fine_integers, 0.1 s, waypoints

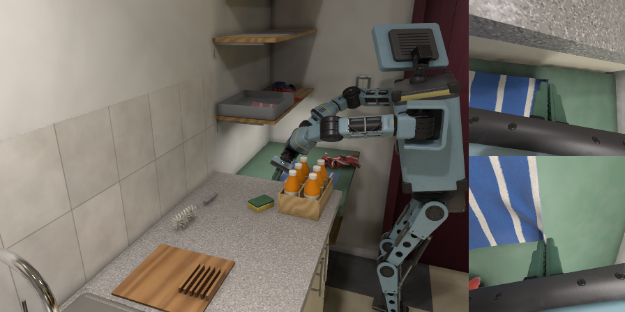R 628 -168 866, 34 -16 -93, 94 7 33, 2. L 632 219 869, 34 48 -81, 94 -16 30, 2. Base. Camera 99 1811 1659, 39 -85 -36, -91 -41 -2
62849,-16804,86556,19147,20015,1697,191,63204,21871,86887,-21117,-19445,-9082,188,0,0,0

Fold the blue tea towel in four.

60827,-16859,88239,19190,20043,1696,443,61249,21866,88510,-21120,-19446,-9100,25,84,-5,0
